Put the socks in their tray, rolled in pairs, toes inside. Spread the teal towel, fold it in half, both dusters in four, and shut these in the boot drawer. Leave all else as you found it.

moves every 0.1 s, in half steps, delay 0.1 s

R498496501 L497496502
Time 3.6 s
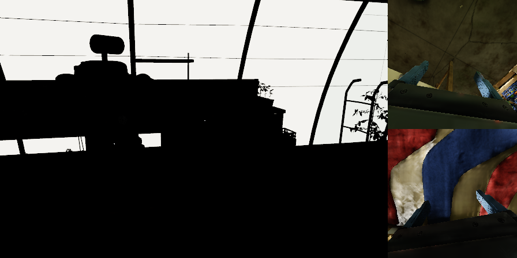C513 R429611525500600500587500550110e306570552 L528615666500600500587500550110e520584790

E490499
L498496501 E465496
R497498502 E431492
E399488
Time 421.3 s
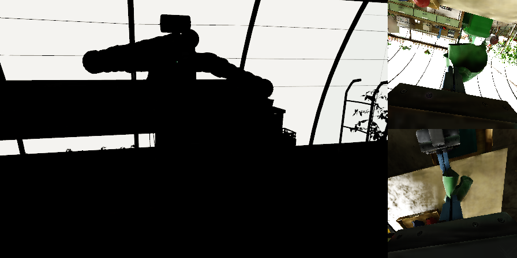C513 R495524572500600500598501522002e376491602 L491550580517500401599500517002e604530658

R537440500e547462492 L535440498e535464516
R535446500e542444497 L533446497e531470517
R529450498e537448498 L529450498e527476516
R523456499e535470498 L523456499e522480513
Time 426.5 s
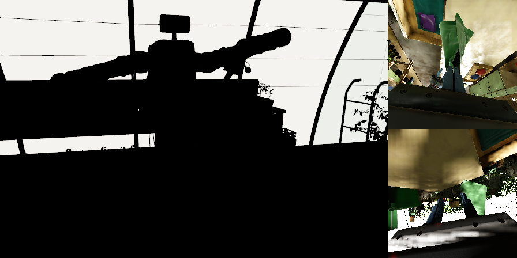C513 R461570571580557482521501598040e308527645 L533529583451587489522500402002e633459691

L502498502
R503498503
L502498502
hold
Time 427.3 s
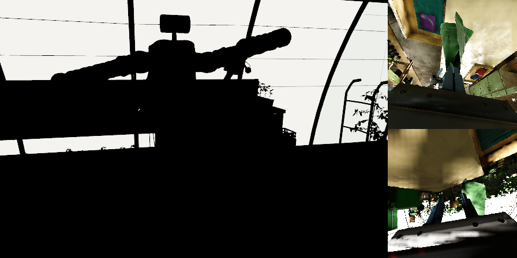C513 R462570571580557482522501598040e309527645 L533529583451587489522500403002e633459691

hold
hold
hold
hold
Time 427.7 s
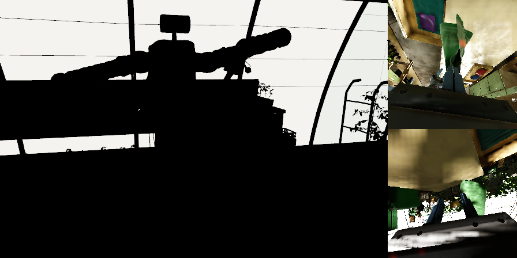C513 R462570571580557482522500598040e309527645 L533529583451587489522500403002e633459691

hold
hold
hold
hold
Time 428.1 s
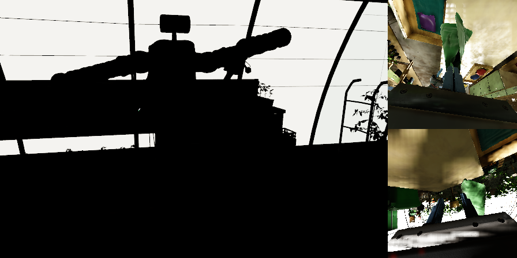C513 R462570571580557482522500598040e309527645 L533529583451587489522500403002e633459691

hold
hold
hold
hold
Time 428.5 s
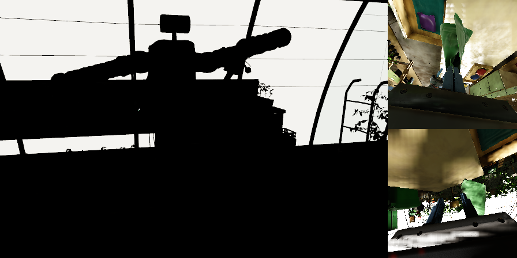C513 R462570571580557482522500598040e309527645 L533529583451587489522500403002e633459691

hold
hold
hold
hold
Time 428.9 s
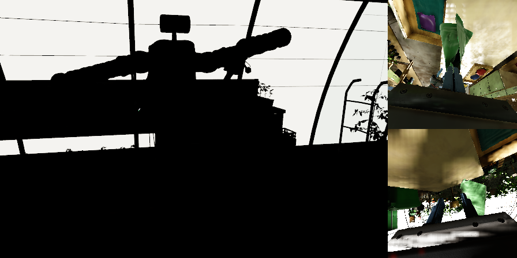C513 R462570571580557482522500598040e309527645 L533529583451587489522500403002e633459691

L498498502498512489500
L494500499496526481500e465484457
L490500498497530477500
L491500496498530475500
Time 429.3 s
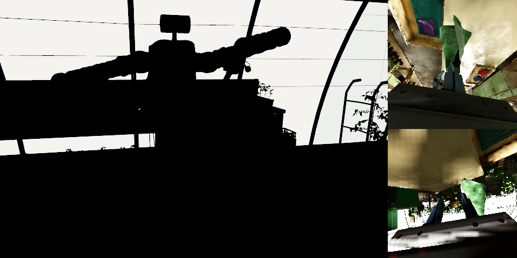C513 R462570571580557482522501598040e309527645 L532529582458590493511497401002e628455687

L492500498496530474500
L494500499495530476500
L496498499495530476500e458480460
L496498499495530476500
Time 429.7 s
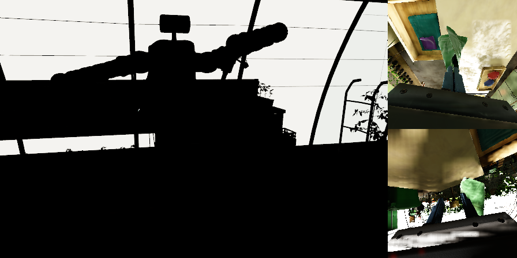C513 R461570571580557482522500598040e309527645 L530530581474597498488494401002e621450680

L496496499495528476500
L496500499495528476500
L498500498495530476500
L498498498495530476500e457482465
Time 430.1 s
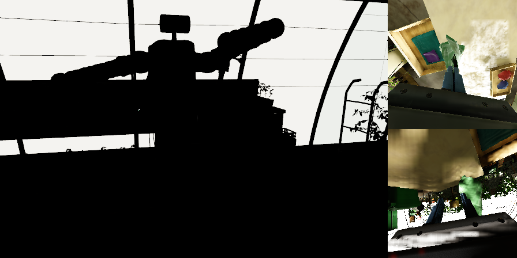C513 R461570571580557482522500598040e309527645 L529530580491600498466495406002e614446675

L498498500495530476500
L498496500495530476500
L498498500490528479500
L497496497485528484500
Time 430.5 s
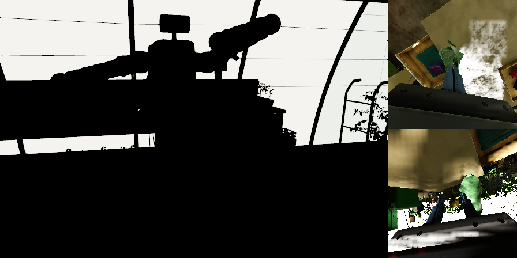C513 R461570571580557482522500598040e309527644 L528530579507600495446500416002e608441672

L497498497482530488500e487494493
L497498497482530490500
L495498497482528490500
L495498497480528489500
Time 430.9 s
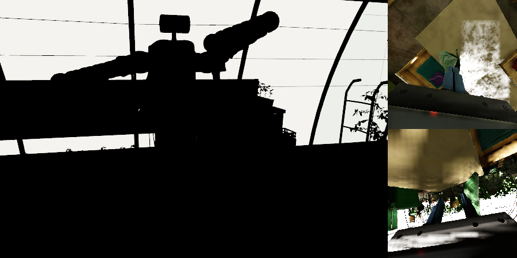C513 R462570571580557482522500598040e309527644 L527530578513598482431496427002e608439673

L495498497482528490500
L497498497482528490500e495500495
L494500499482530490500
L494498499482528490500
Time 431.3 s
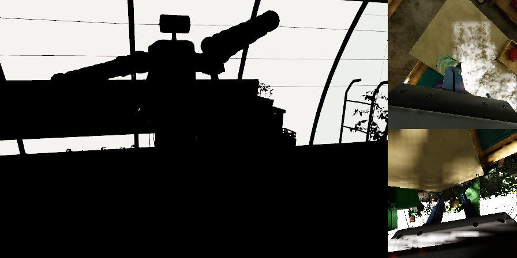C513 R461570571580557482522500598040e309527644 L526531577516592464416494446002e608437675

L496500499482530488500
L496498499480530487500
L496500501480528489500e502502500
L493500503482528490500
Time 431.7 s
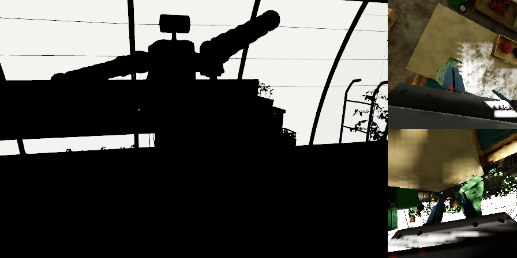C513 R461570571580557482522500598040e309527644 L524531576515586451407495464002e610437676

L494498501482530490500
L496498501484528490500
L499500504489516493500
hold
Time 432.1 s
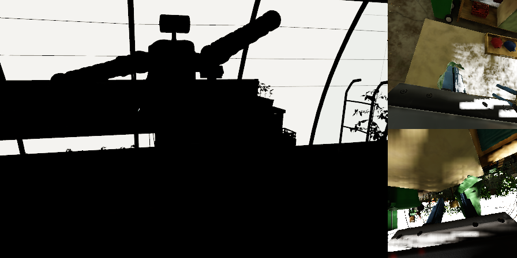C513 R461570571580557482522500598040e309527644 L523531576509577437401500486002e612437678

hold
L500496502500502500500
hold
L502496502500500500500
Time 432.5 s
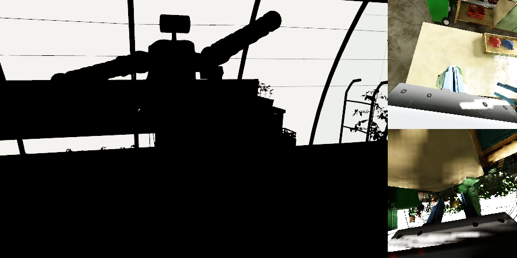C513 R461570571580557482522500598040e309527644 L523532576509577436401500487002e612437678

hold
hold
hold
hold
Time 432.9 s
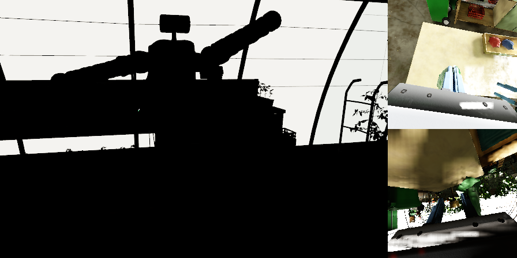C513 R461570571580557482522500598040e309527644 L523531575509577436401500487002e612437678

hold
hold
hold
hold
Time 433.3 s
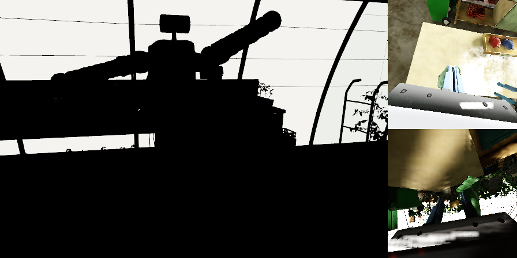C513 R461570571580557482522500598040e309527644 L523531575509577436401500487002e612437678

hold
hold
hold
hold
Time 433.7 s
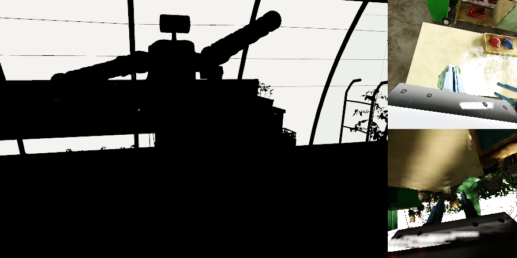C513 R461570571580557482522500598040e309527644 L523531575509577436401500487002e612437678

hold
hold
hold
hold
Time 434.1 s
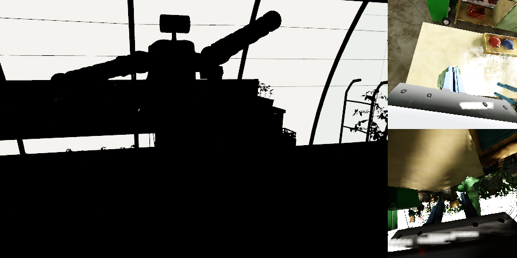C513 R461570571580557482522500598040e309527644 L523531575509577436401500487002e612437678

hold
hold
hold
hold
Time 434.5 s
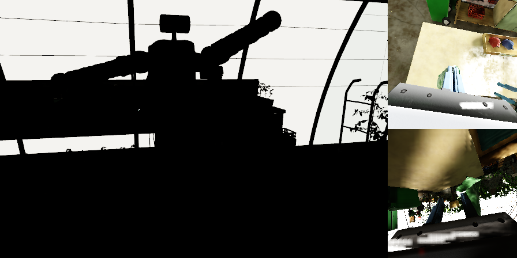C513 R461570571580557482522500598040e309527644 L523531575509577436401500487002e612437678

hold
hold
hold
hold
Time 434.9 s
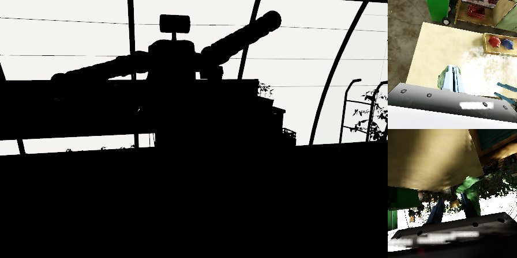C513 R461570571580557482522500598040e309527644 L523531575509577436401500487002e612437678

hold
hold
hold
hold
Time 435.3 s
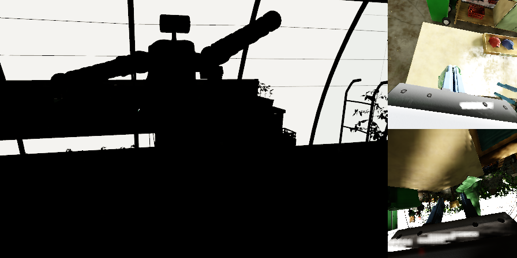C513 R461570571580557482522500598040e309527644 L523531575509577436401500487002e612437678

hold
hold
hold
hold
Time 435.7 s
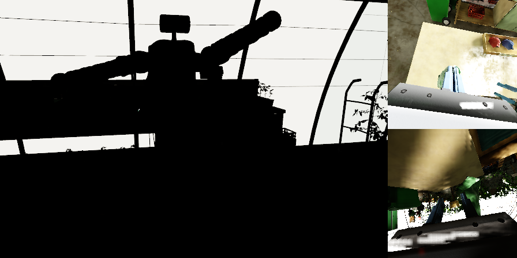C513 R461570571580557482522500598040e309527644 L523531575509577436401500487002e612437678

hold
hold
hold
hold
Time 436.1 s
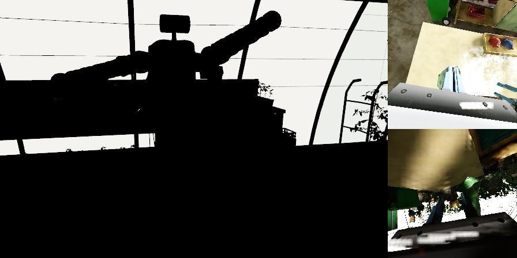C513 R461570571580557482522500598040e309527644 L523531575509577436401500487002e612437678

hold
R522492503501488496497
R542488504502476492500
R552486506503470488500 L503498503
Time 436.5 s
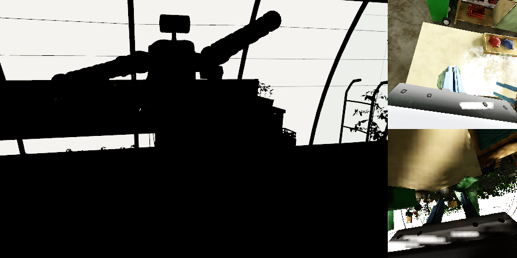C513 R466569571583555490513499599037e312530642 L523531576509577436401500486002e612437678

R550486505503470488496
R548486505501470488500
R548484505501470488500e561542465
R548484505503470488500
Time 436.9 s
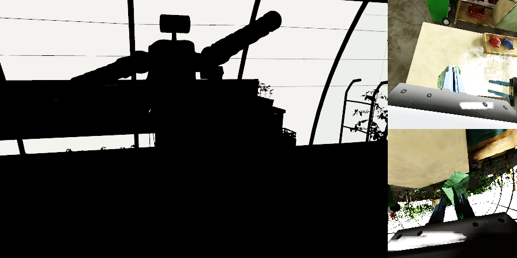C513 R475567571587548507493498600033e319536638 L523532575509577436401500487002e612437678

R548484507503470488495
R548486507501470488500
R546486504501470488500
R548484505503470488500
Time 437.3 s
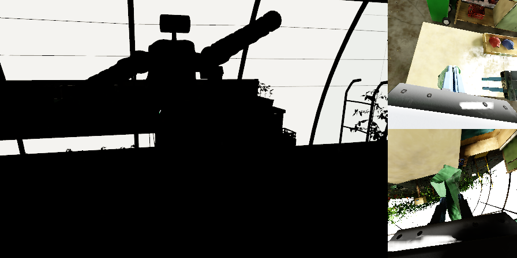C513 R485564572587540530469498595028e335546630 L523531576509577436401500486002e612437678

R546486504503470488496e583526461
R544486504500470490500
R542486505500472490500
R528490504501482494500
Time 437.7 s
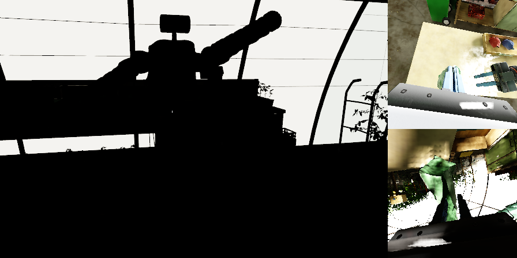C513 R494562572582533547450500587024e346549624 L523532575509577436401500486002e612437678

hold
hold
hold
hold
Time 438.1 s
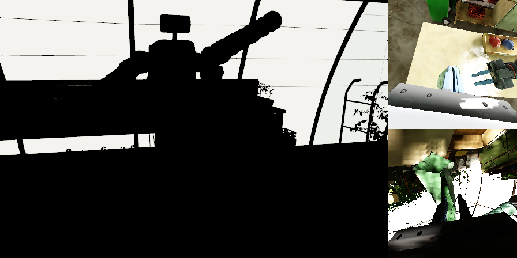C513 R496562572580531551446500584024e352550622 L523531576509577436401500487002e612437679

hold
hold
hold
hold
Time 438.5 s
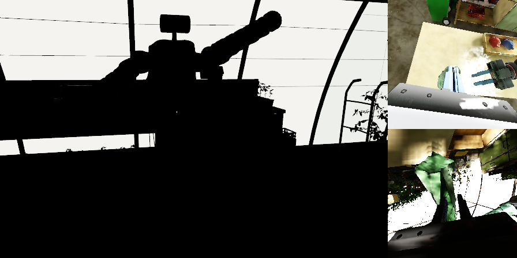C513 R496562572580531551446500584024e352551622 L523531576509577436401500486002e612437678

hold
hold
hold
R500498502
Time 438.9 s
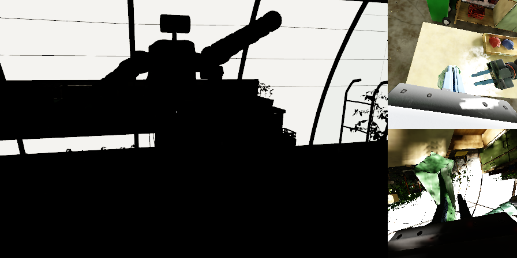C513 R496562572580531551446500584024e352550622 L523531576509577436401500487002e612437678

hold
hold
hold
hold
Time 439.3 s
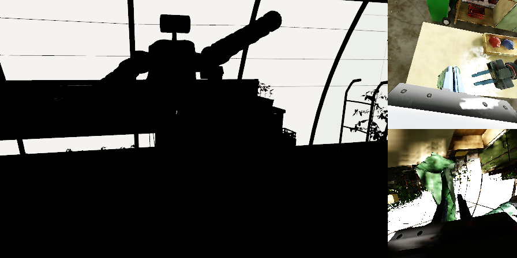C513 R496562572580531551446500584024e352551622 L523531576509577436401500487002e612437678

hold
hold
hold
hold
R505496505
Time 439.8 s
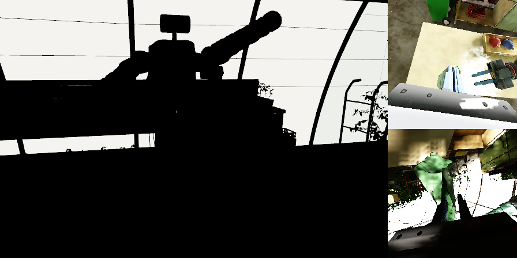C513 R496562572580531551446500584024e352551622 L523531576509577436401500487002e612437678

R522500513
R540504522
R546506525e538510488
R544508524e535508490
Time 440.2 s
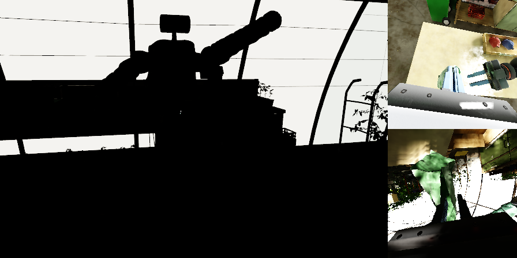C513 R501563575580531551446500584024e354552622 L523531576509577436401500486002e612437678

R538508521e533510491
R536510523
R528512521
R518514519
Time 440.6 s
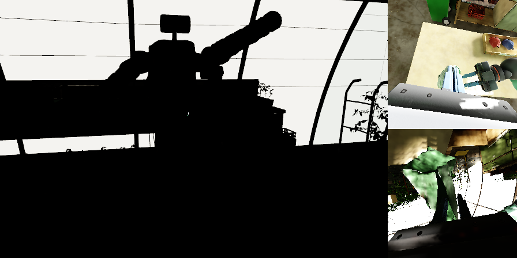C513 R509566579580531551446500584024e359553620 L523532576509577436401500487002e612437678

R508520512
R503526507
R499530504
R498530502e514514503
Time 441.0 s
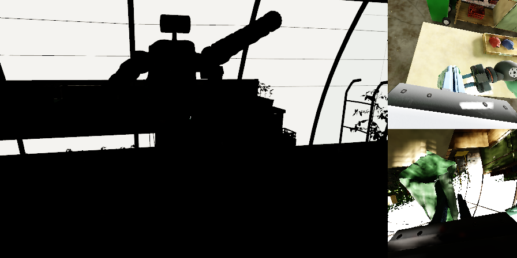C513 R511572581580531551446500584024e360557622 L523531576509577436401500487002e612437678

R498530502e514512501
R496526501
R496522501
R494518499
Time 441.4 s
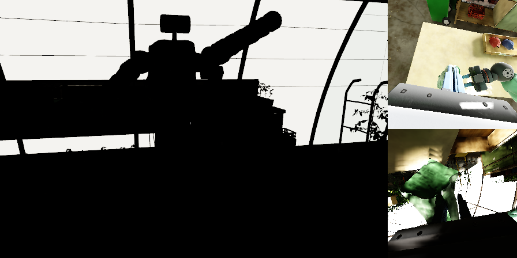C513 R510577581580531551446500584024e360558622 L523532576509577436401500487002e612437678

R495518497
R493516496
hold
R498500502
